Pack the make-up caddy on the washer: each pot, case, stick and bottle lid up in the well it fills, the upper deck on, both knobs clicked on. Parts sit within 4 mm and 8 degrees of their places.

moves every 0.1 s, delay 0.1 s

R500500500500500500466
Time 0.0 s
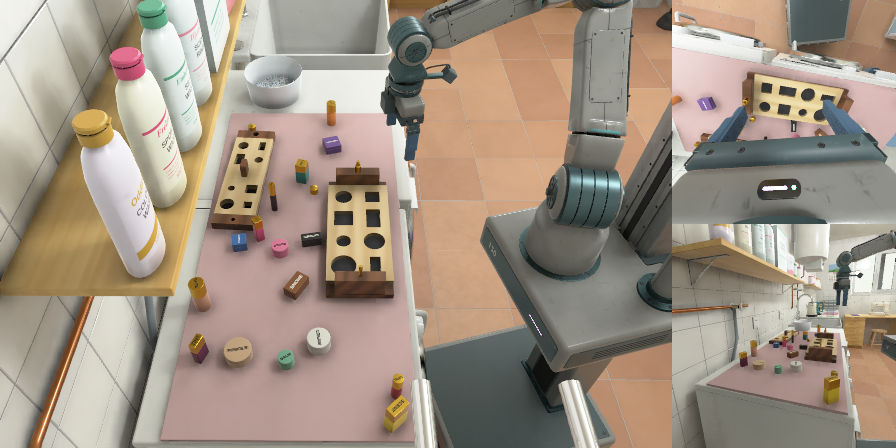C548 R531693481500600499526499403110e616612494

R496502496
R491505490
R483509481500500501500
R476513474500500502500
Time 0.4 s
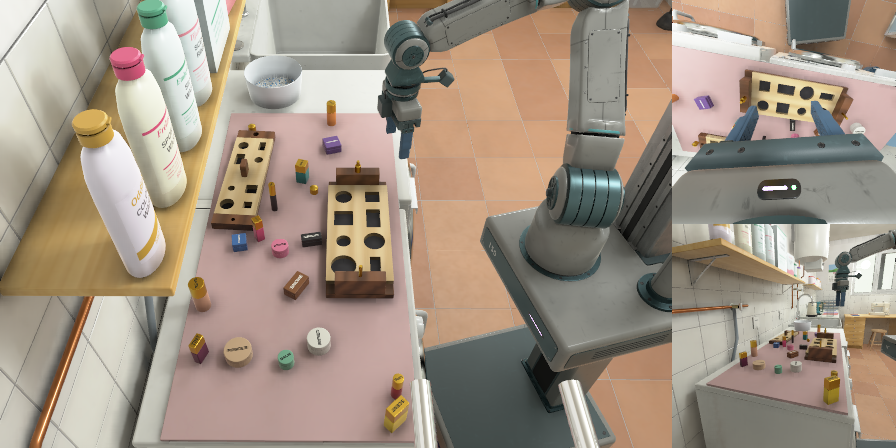C548 R529694479500600499526499403076e613612494

R470516468500500502500
R466518464499500502500
R464519461499500502500
R464520461499500503500
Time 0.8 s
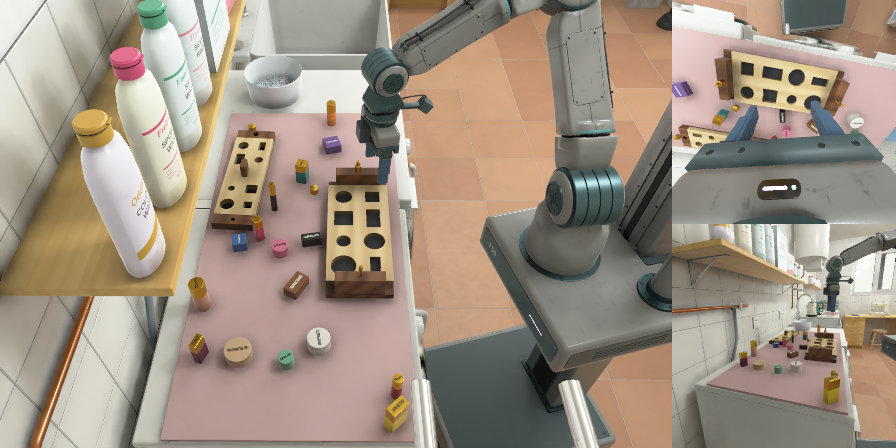C548 R516701465498600499526499403076e599612492

R464520461500499503500
R464519461500499503500
R464519461500500503500
R464520461499500503500
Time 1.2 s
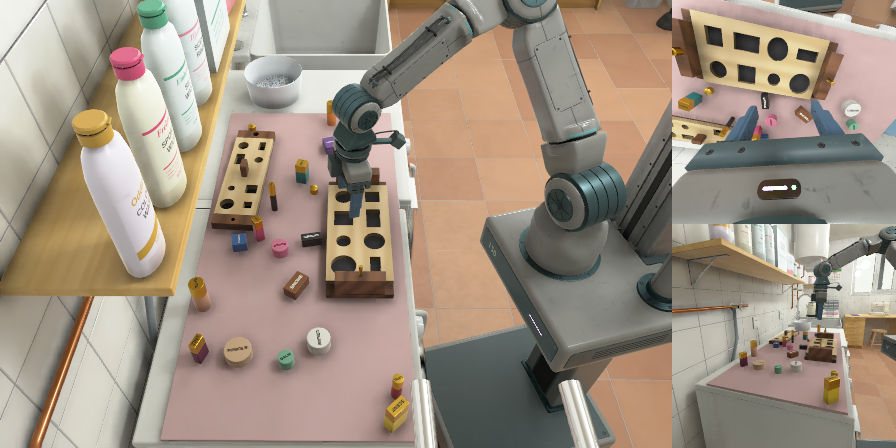C548 R502710449495600498527500404076e580616488

R464520461
R464520461499500503500
R464520461
R464519461499500503500
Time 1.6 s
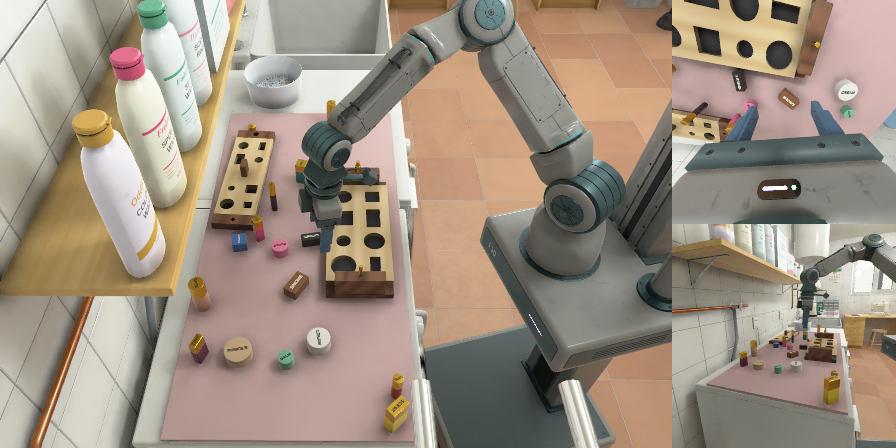C548 R487718433492600497527500404076e561624482

R463519461499499503500
R463520461499499503500
R464520461500500503500
R464519462500500503500
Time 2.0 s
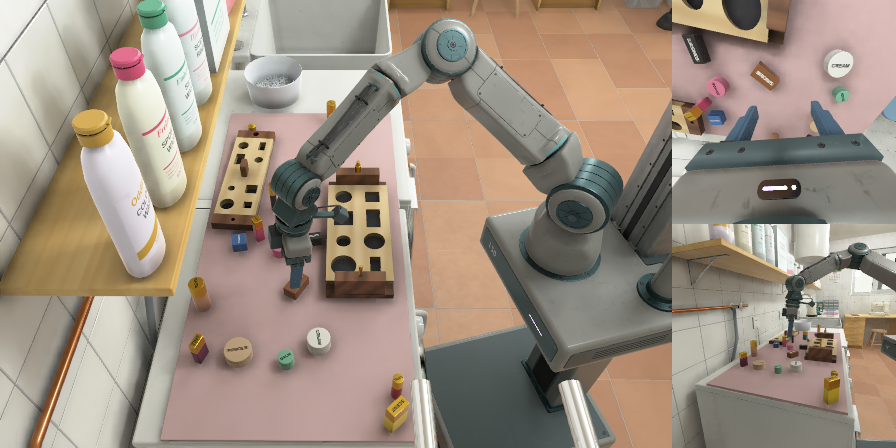C548 R473727416490599497527500404076e545634472

R464519461499500503500
R463519461499499503500
R465519463
R467517465499500503500
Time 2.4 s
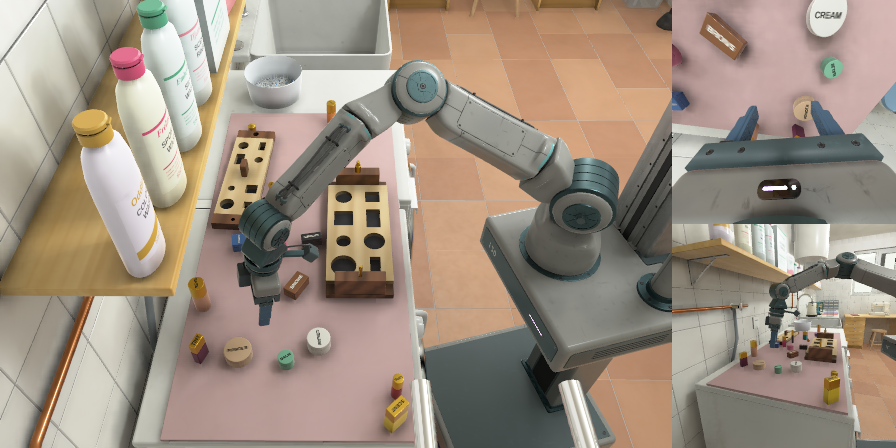C548 R458735400487599496528500404076e532646459

R473515472
R479513479
R485511486
R492509492
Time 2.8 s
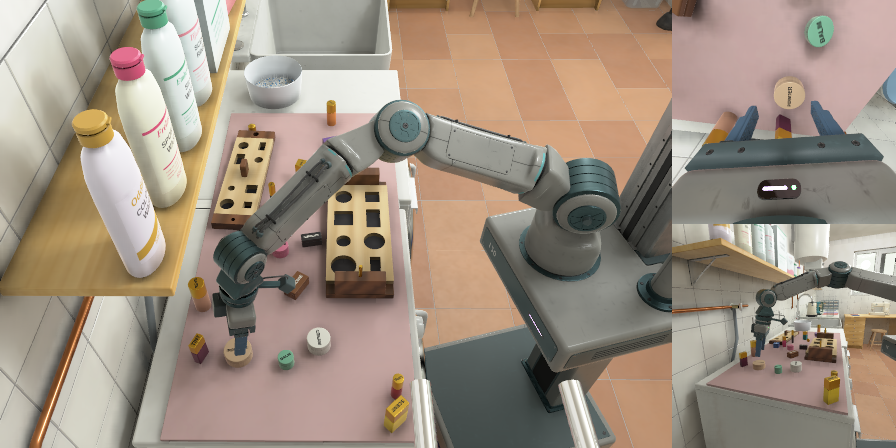C548 R449742389485599496527500404076e524657446

R497506498500499501500
R499503501
R499502501500500501500
R500501500
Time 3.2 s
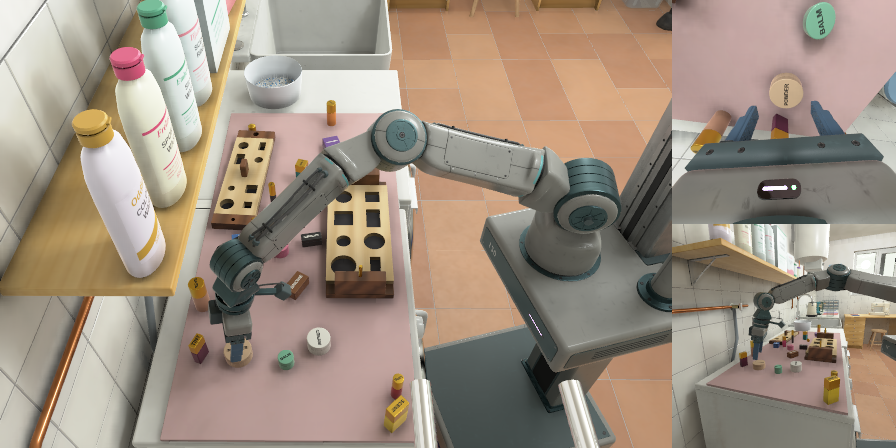C548 R447744388484599495528500404076e523660443

hold
hold
hold
R501505499
R503511498499501499500
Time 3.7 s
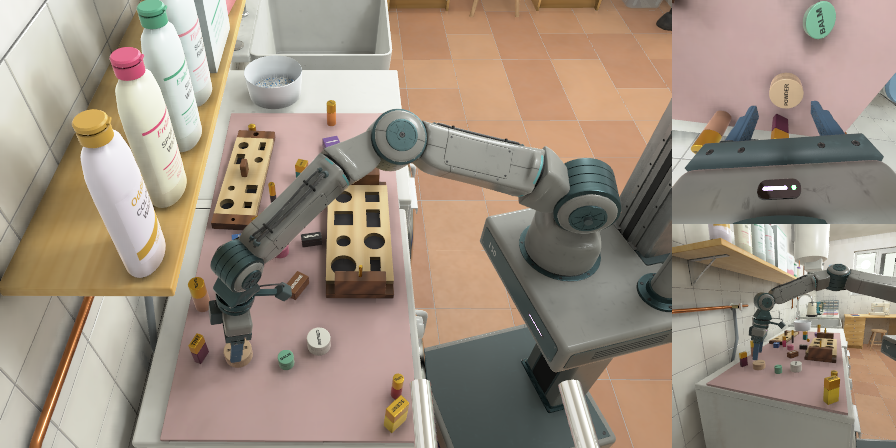C548 R447744388484599496528500404076e523660443

R504516498
R503517499
R501514500
R500511500
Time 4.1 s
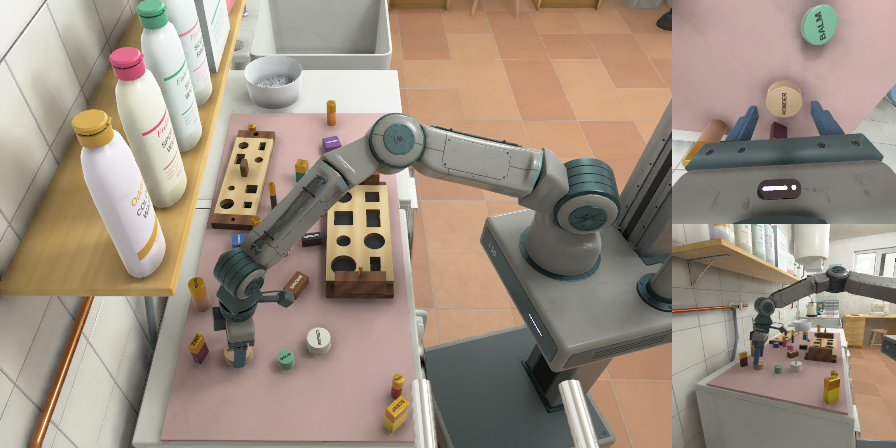C548 R448750387485599495527499404076e523663444

R500506500
R500503500
hold
hold
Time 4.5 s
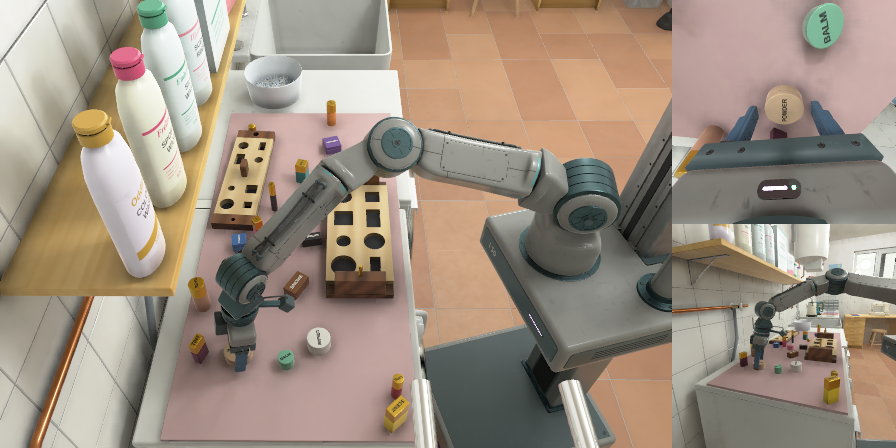C548 R448753387485599495527499404076e522665443

hold
R500500500500500500473
hold
hold
hold
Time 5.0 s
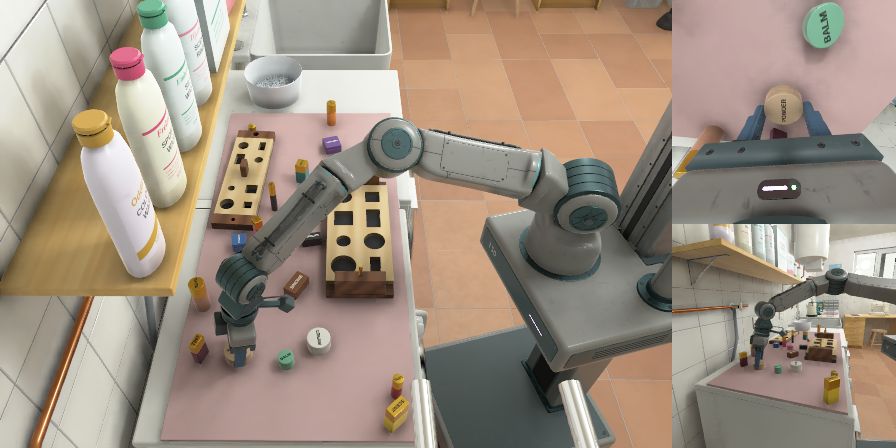C548 R448753387485599495527499404054e522665443

R501497501
R502491502500499500493
R506485507500497500504
R514482514500495500500
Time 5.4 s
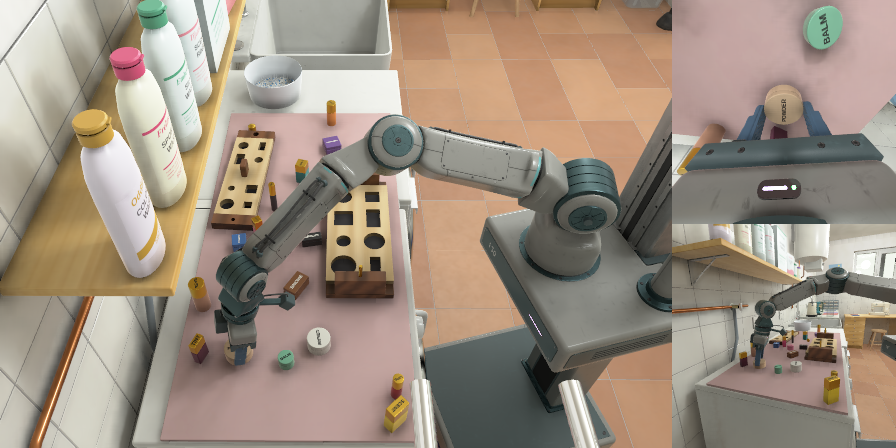C548 R449751388485599495528499404054e522664444

R524480524500491500500
R533480532500487500500
R538481537500485499500
R540483539500485499500e528470546
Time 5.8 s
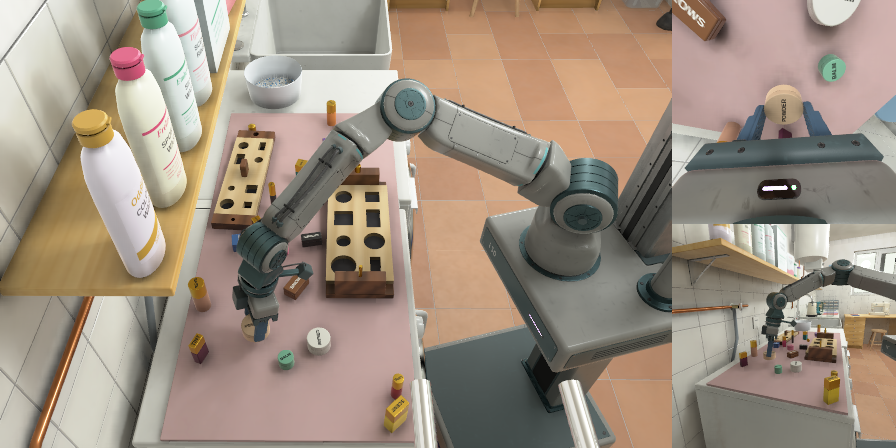C548 R459743398485599492541499409054e528653456

R541483539500484499500e531472544
R541482539500484499500
R541483540500484499500
R541485540500484499500
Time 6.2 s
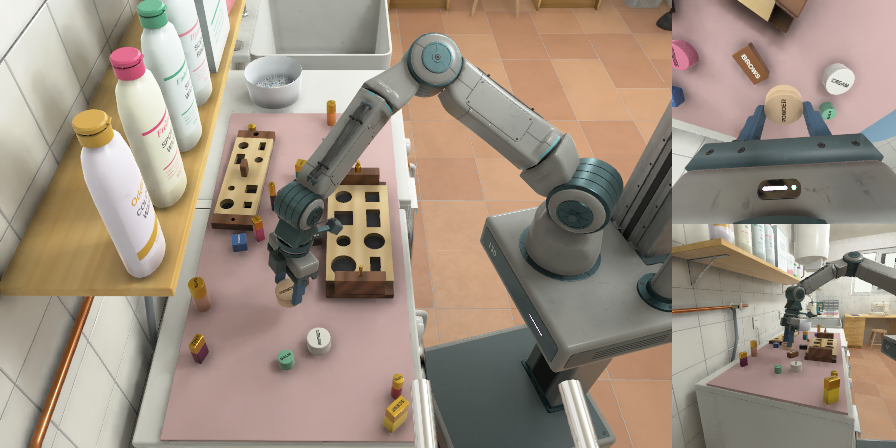C548 R475735414487598489560499420054e540642474

R541488540500484499500
R541492540500484499500
R539500538499484499500
R535511534499486499500
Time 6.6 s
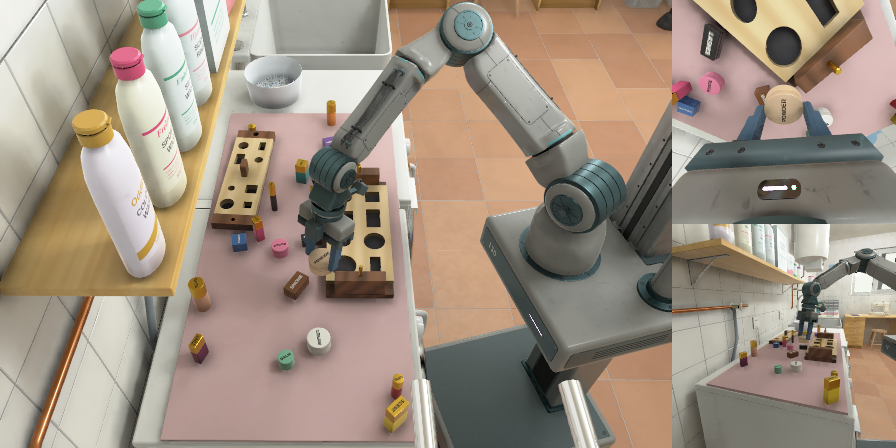C548 R492731430490598486577499436054e556636491

R526519525500490500500
R515523514500494500500
R506521506
R502516502
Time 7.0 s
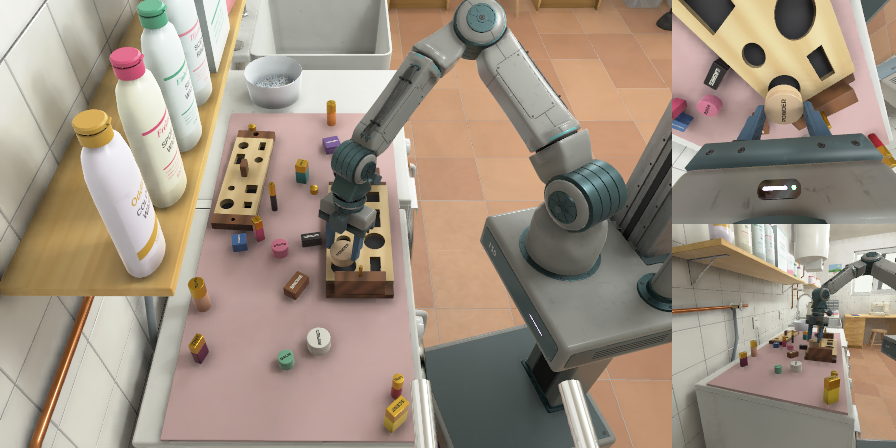C548 R501738439491598484584499446054e565638501

R501510501
R500505500
hold
hold
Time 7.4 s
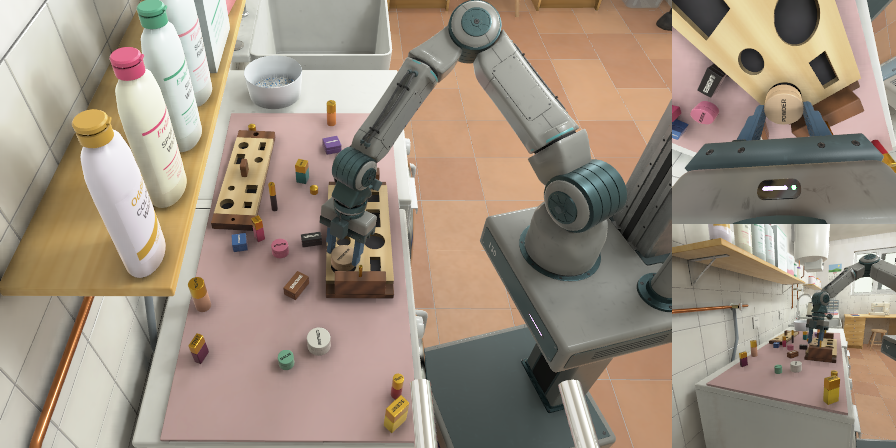C548 R501742439491598484584498446054e563640501

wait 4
R500501499501499500500
R500503498
R500504497502499500500
R501505498
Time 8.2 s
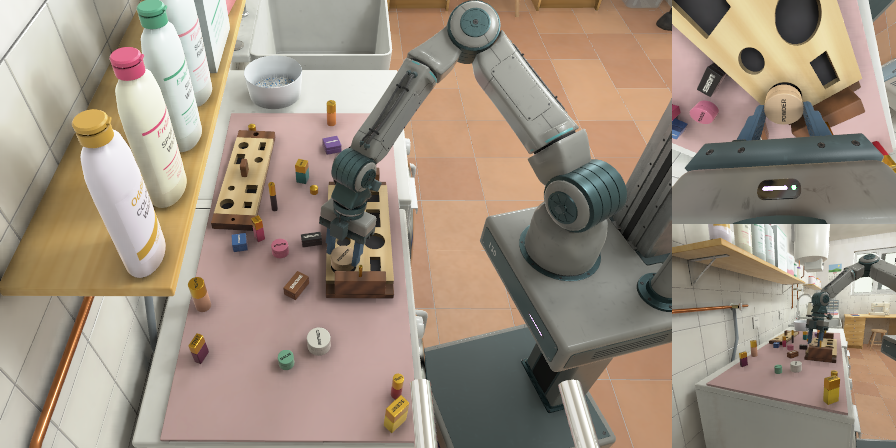C548 R501742439491598485585499447054e563641501

R501505499
R500505500
R500505500
R500505500
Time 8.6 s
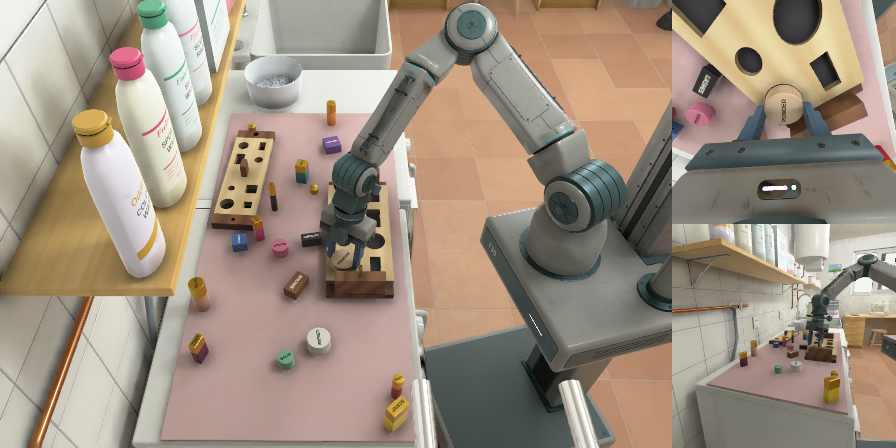C548 R501744439492599486585500447054e561641500

R500505500
R500505500
R500504500
hold
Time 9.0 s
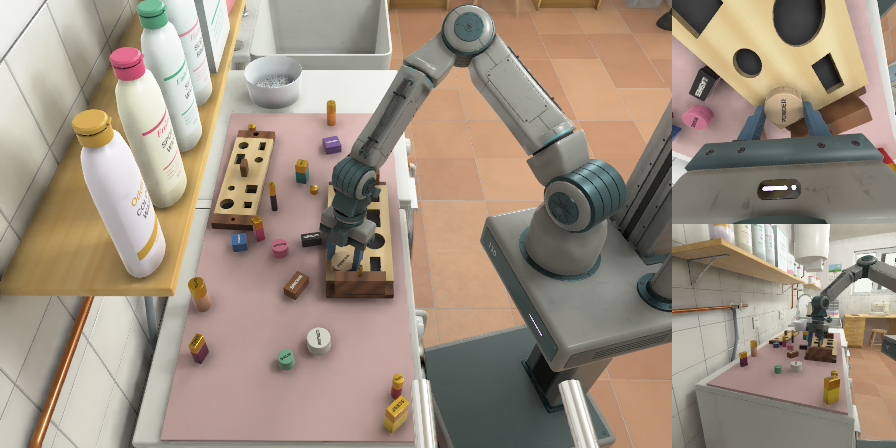C548 R501747439492599486585500447054e560642500

hold
R500500500500500500512
hold
hold
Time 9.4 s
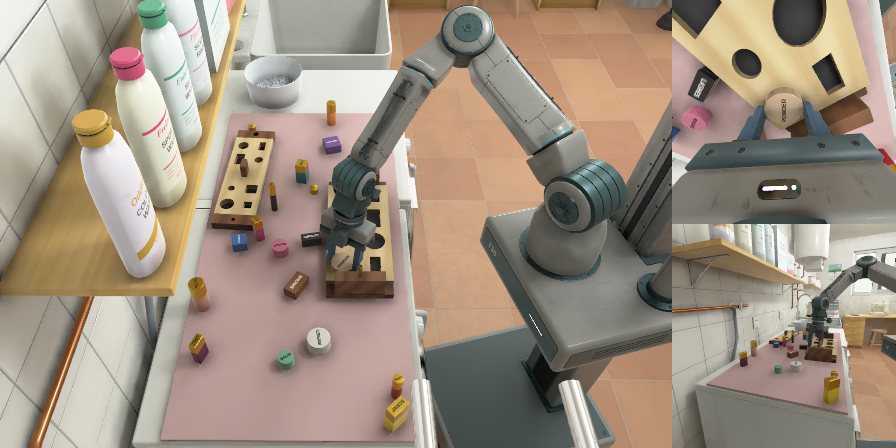C548 R501747439492599486585500447059e560642500

hold
R500497500
R499488499
R496477498
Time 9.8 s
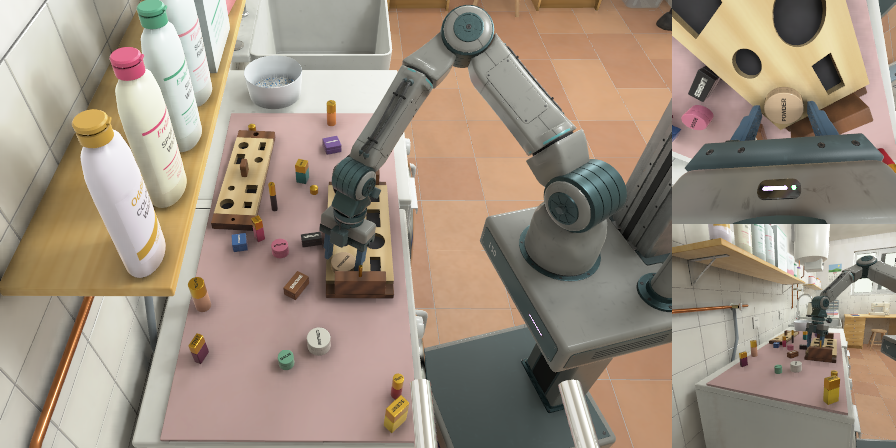C548 R501746439492599486585500447066e560642500

R488470495502500499500
R476472491504500497500
R463483485506499496500
R455497482506499495500
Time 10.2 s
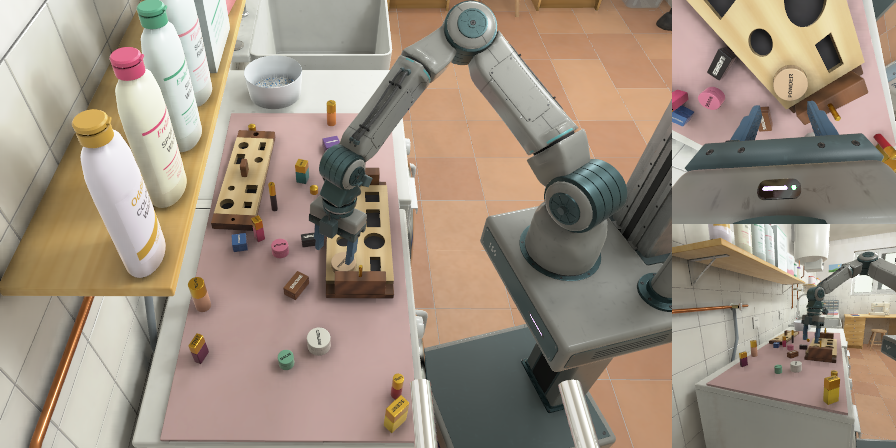C548 R494735436494599489585499447066e560639497

R456508482506499495500
R463515485506500496500
R474518490505500498500
R484518494
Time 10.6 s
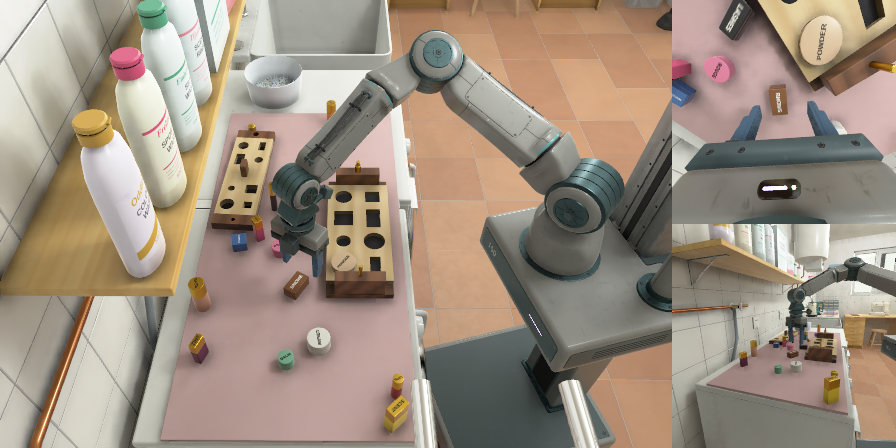C548 R478739429501600498586498448066e543646484

R493515498
R497510500
R500505500
hold
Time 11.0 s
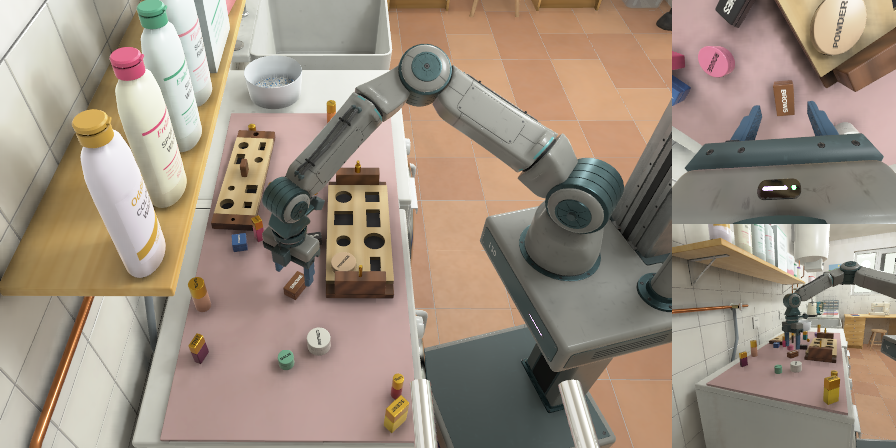C548 R475745428501600499586498448066e538651480

hold
hold
R501505500500500500486
R501510500
R501515500
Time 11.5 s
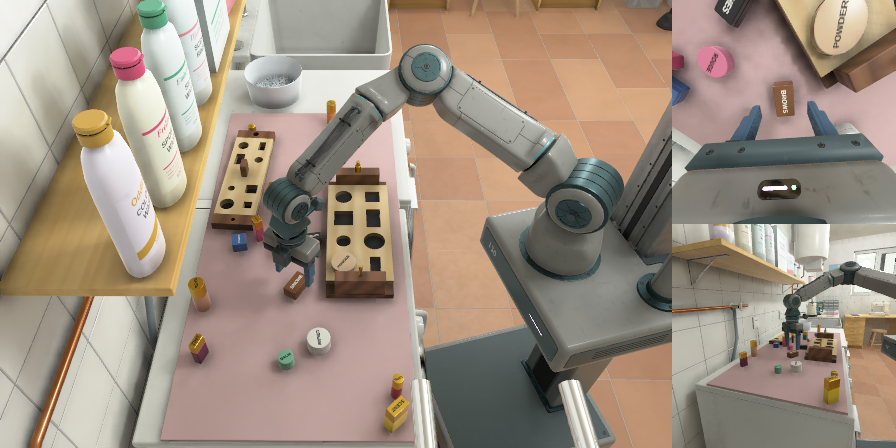C548 R475745428501600499586499448054e538652480

R501515500
R501513500
R500510500
R500506500
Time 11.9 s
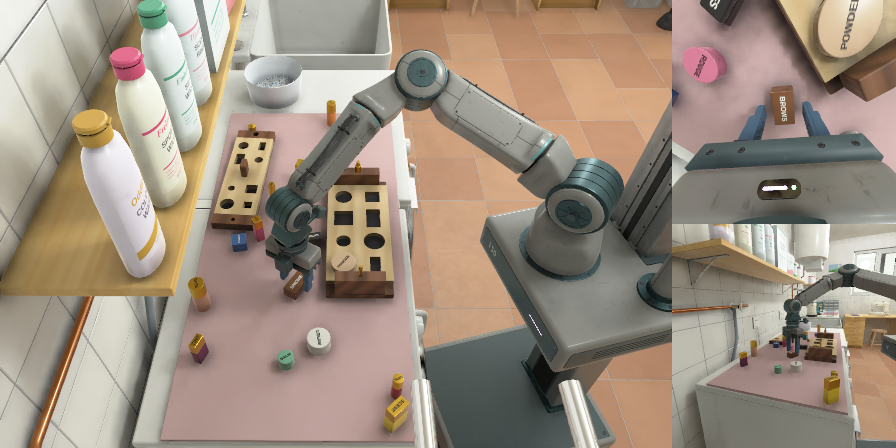C548 R476751428501600499586498448052e537655481

R500503500
hold
hold
hold
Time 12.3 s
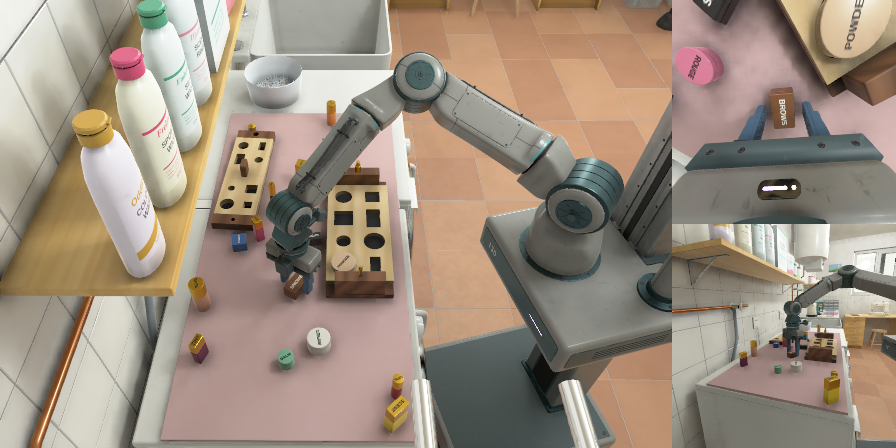C548 R476753428501600499586498448052e536656480

R500499500501500500473
hold
hold
hold
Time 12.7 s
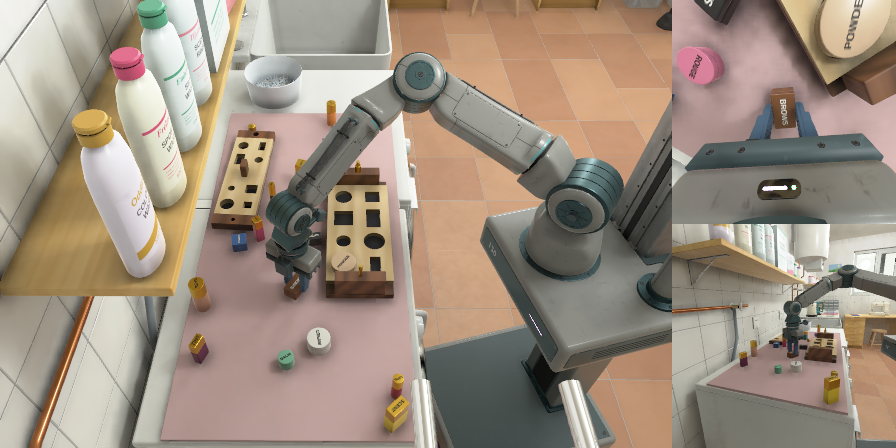C548 R476753428501600500586499448031e536655480

R500497500
R500492500499500500492
R503483503499499500500
R508475509499497500500
R517472518500494500500
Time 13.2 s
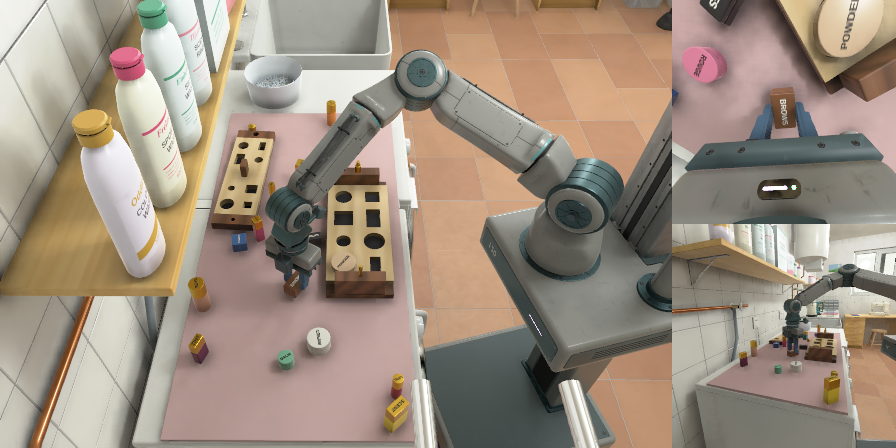C548 R476750429501600499586499449031e538654481

R528474529500490500500
R535481537500488500500
R539487541500487499500
R540493542500486499500
